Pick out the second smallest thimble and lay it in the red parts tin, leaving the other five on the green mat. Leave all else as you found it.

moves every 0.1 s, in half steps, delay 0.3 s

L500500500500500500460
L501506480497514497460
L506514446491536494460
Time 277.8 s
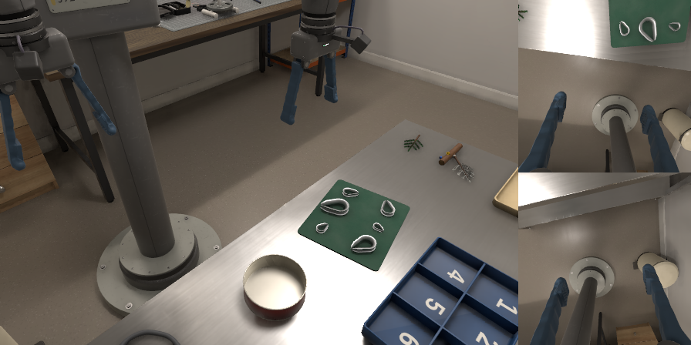C539 R425580366500600500425500434124e341519363 L528595421500600500425500434124e536545503

L507524403484562491460
L506532369476586489460
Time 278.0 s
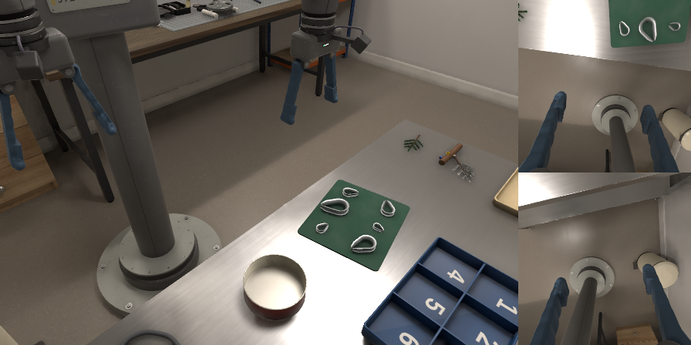C539 R425580366500600500425500434124e341519363 L528595421500600500425500434124e536545503

L502540352472602490460
L499544349467610491469
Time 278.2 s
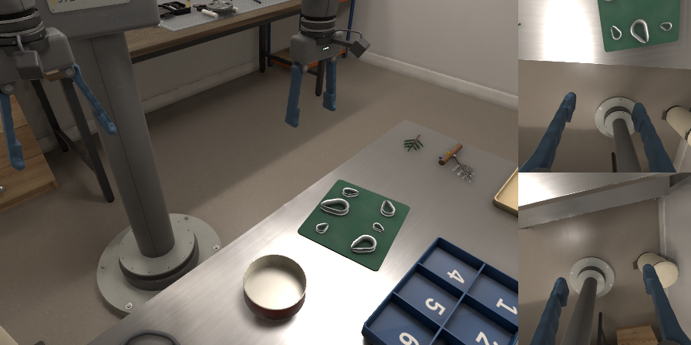C539 R425580366500600500425500434124e341519363 L529597416502600497418500443085e535547501

L498548352464610497500
L496550358465610501500
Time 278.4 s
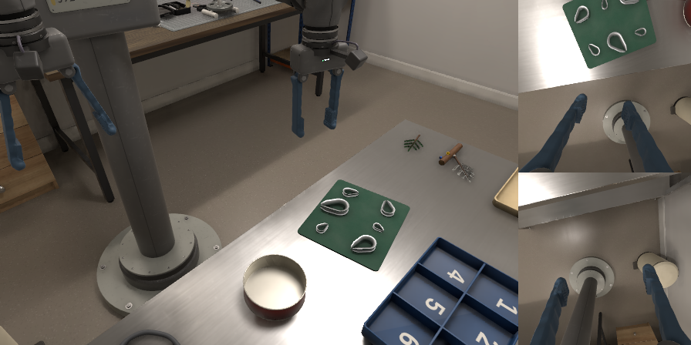C539 R425580366500600500425500434124e341519363 L529600402501599488404498474042e530554491

L497552371465602505500
L497552387471590507500
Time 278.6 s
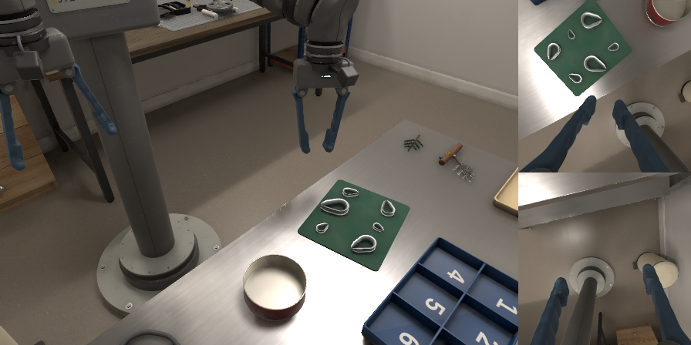C539 R425580366500600500425500434124e341519363 L529603392498598481400498498029e528557487

L498550406475578508500
L498548429479566509500
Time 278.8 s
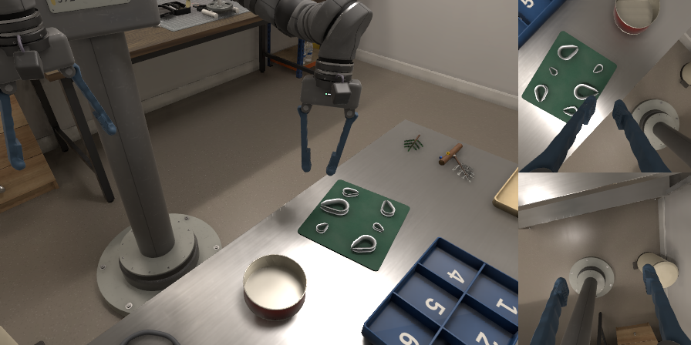C539 R425580366500600500425500434124e341519363 L529607380489596474404497529029e523562480

L496546451483552508500
L497532474489534503500
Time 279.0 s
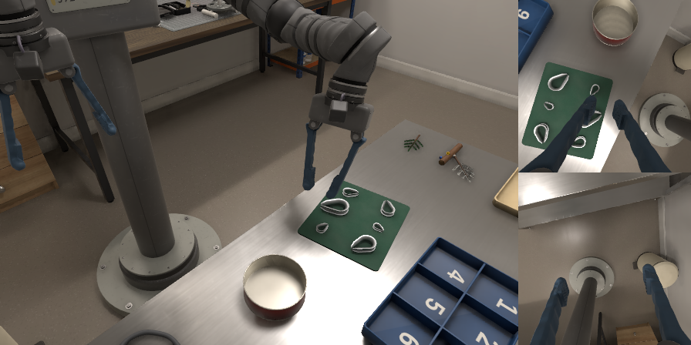C539 R425580366500600500425500434124e341519363 L529613369477593471418498558029e515561466

hold
hold
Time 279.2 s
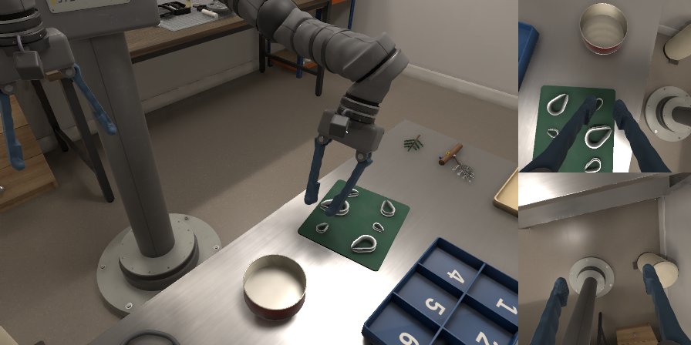C539 R425580366500600500425500434124e341519363 L528617365468590471430498571029e510557457

L502502499
L501502498500500500500
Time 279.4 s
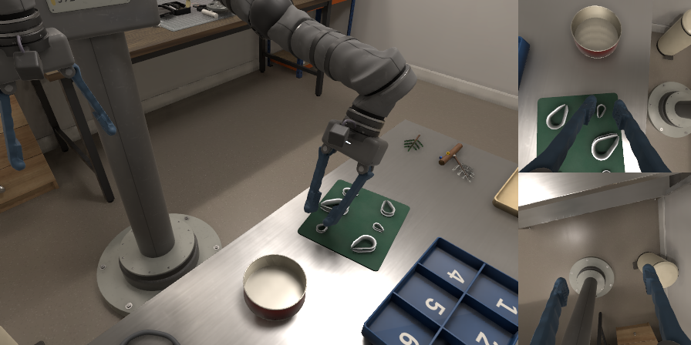C539 R425580366500600500425500434124e341519363 L528618364466589471434499575029e508555455

hold
hold
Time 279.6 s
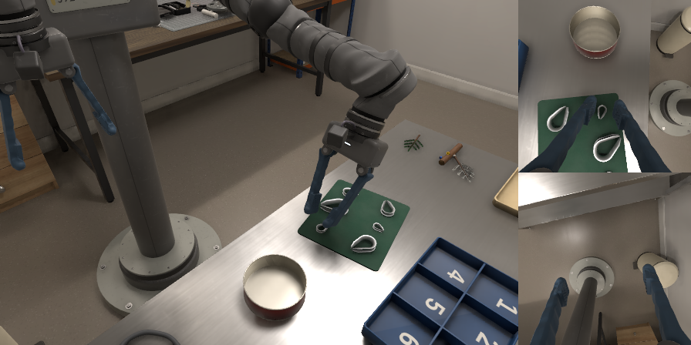C539 R425580366500600500425500434124e341519363 L528619363466589471435500576029e508554454

hold
hold
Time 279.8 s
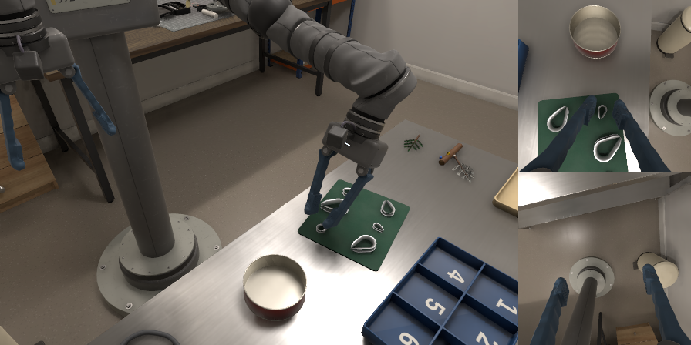C539 R425580366500600500425500434124e341519363 L528619363466589471435500576029e507554454

L500516500
L500530500
L498536499
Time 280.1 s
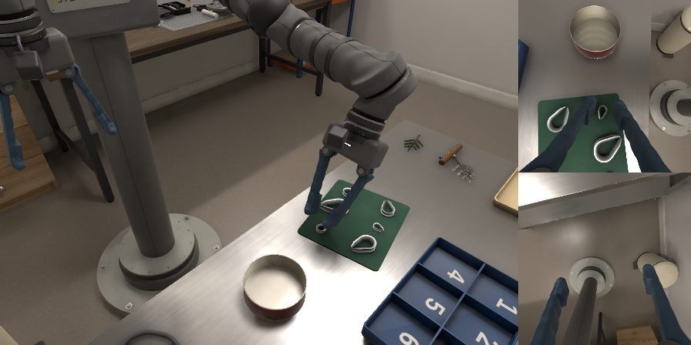C539 R425580366500600500425500434124e341519363 L528619363466589471435500576029e507553453

L500530500
L500522500
